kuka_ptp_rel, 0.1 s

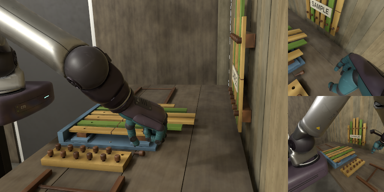R joints 60 56 46 85 5 40 -52, 575 -146 105, -13 32 -94, 93 37 -1, 21, tips 15 21 124, 15 71 126, 6 44 74, -10 41 66, -21 39 60. Torso joints 650. Base. Camera 718 -694 362, -25 93 -26, 97 24 -5

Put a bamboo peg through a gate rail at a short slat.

PTP_REL {A1 -1.96, A2 2.27, A3 0.46, A4 -3.15, A5 -0.63, A6 6.47, A7 -1.50}
GRIP(18.4)
SET_index({index_x 0.1, index_y 0.9, index_z 0.0})
